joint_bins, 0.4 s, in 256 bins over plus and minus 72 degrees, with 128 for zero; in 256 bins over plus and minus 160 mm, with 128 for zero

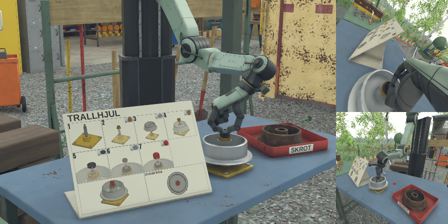R joints -24 29 63 -33 -114 121, 586 101 130, -1 -4 -100, -25 -97 4, 5, tips 23 39 128, 25 72 130, 8 54 76, -14 52 67. Torso joints 827. Base. Camera 2029 -529 614, -93 27 -25, 28 96 0

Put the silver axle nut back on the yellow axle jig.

127 125 133 126 130 120 10 127 120 131 127 135 131 128 128 128 128 128 128 128 128 128 128
